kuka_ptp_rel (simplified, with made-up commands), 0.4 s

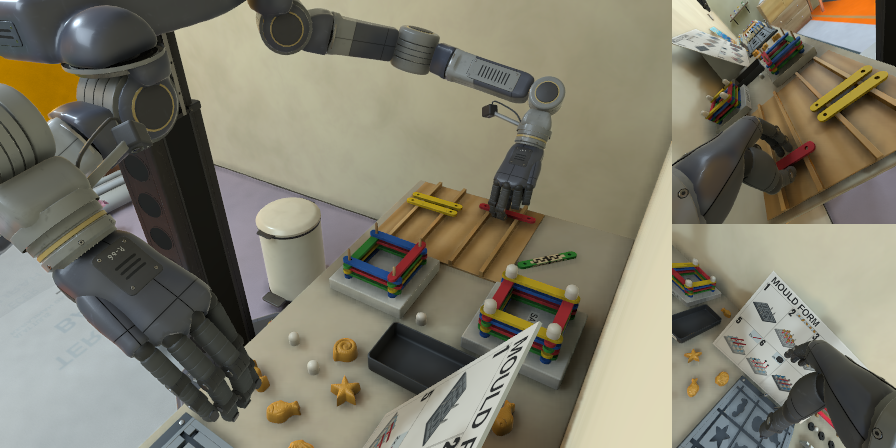R joints 99 74 -53 103 82 -92 -3, 371 -472 1053, 0 0 -100, 100 0 0, 96, tips 15 -12 123, 21 106 124, 4 106 125, -13 107 122, -28 104 102. L joints 38 72 -88 44 113 -83 -100, 548 234 807, 0 0 -100, 19 98 0, 21, tips 15 -29 124, 24 -64 125, 7 -65 125, -10 -40 66, -21 -39 59. Torso joints 546. Base. Camera 629 -660 1397, -38 72 -58, 90 43 -7

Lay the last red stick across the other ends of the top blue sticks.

L: GRIP(9.8)
L: SET_thumb({thumb_x 0.1, thumb_y -5.3, thumb_z 0.0})
L: SET_index({index_x 0.0, index_y 6.9, index_z 0.1})
L: SET_middle({middle_x 0.0, middle_y 6.4, middle_z 0.0})
